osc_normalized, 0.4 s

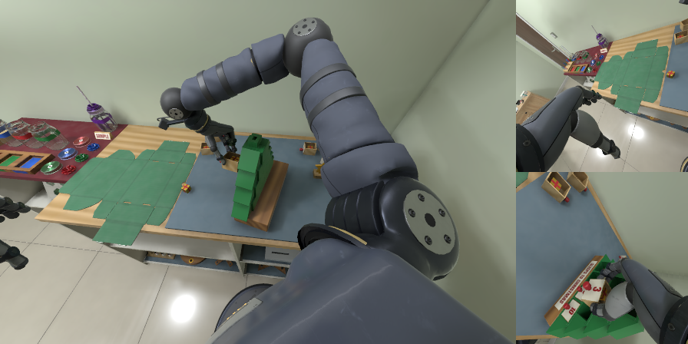R 487 -252 208, -53 -1 -85, 45 -85 -27, 44, tips 14 16 124, 24 75 125, 6 75 125, -10 43 56, -22 42 51. L 460 180 332, 0 0 -100, -100 0 0, 96, tips 15 12 123, 21 -106 124, 4 -106 125, -13 -107 122, -28 -104 102. Base. Head -42 50. Camera 108 -51 621, 48 -43 -77, -67 -74 0

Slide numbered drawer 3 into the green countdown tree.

[-0.018, 0.033, 0.006, -0.414, -0.202, -0.003, 0.39, 0.000, 0.000, 0.000, 0.000, 0.000, 0.000, 0.000, 0.000, 0.000, 0.000, 0.000, 0.000, 0.000, 0.000, 0.000, 0.000, 0.000, 0.000, 0.000, 0.000, 0.000, -1.00, 0.000, 0.000, 0.000, 0.000, 0.000, 0.000, 0.000, 0.000, 0.000, 0.000, 0.000, 0.000, 0.000, 0.000, 0.000, 0.000, 0.000, 0.000, 0.000, 0.000]
